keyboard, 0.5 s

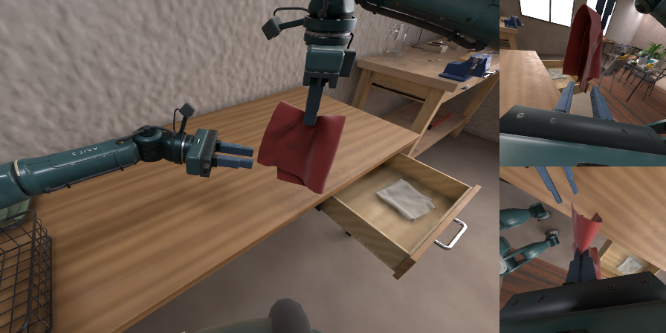R 110 187 363, 0 100 0, 23 0 97, 3. L -5 292 377, 99 15 -3, -3 -1 -100, 31. Base. Head 9 40. Camera 1306, 0 65 76, 100 0 0

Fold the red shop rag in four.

R> z2 L> d28 f6 s1
